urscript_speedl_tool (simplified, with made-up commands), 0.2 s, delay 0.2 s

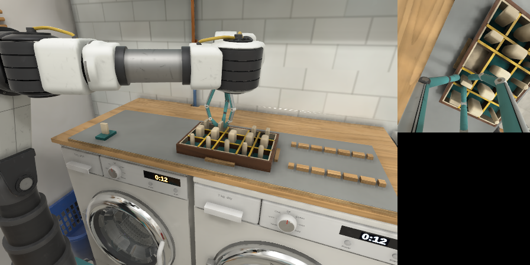R 83 360 842, -1 100 -2, -40 -2 -92, 25, tips 0 -18 199, 16 10 199, -17 10 199. Base. Camera 427, -1 43 90, 100 2 0

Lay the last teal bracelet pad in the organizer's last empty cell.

speedl(in_tool([-0.014, 0.010, -0.101, 0.03, -0.01, -0.04]), a=5)
rq_move(210)
set_thumb([0.000, -0.015, 0.000])
set_index([0.017, 0.005, 0.000])
set_middle([-0.016, 0.004, 0.000])
set_base([0.000, 0.000, 0.00])
